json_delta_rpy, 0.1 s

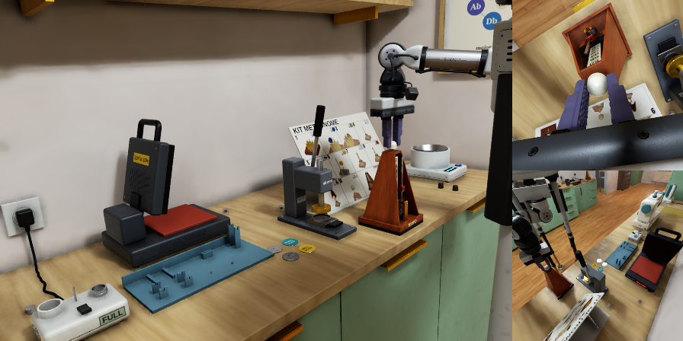R 695 -35 235, 0 0 -100, -22 98 0, 22. Camera -248 562 446, 95 -22 -24, -24 -97 -7

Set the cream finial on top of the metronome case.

{"arm": {"position": {"x": 0.6, "y": -0.6, "z": -1.7}, "grip": 0.00}}
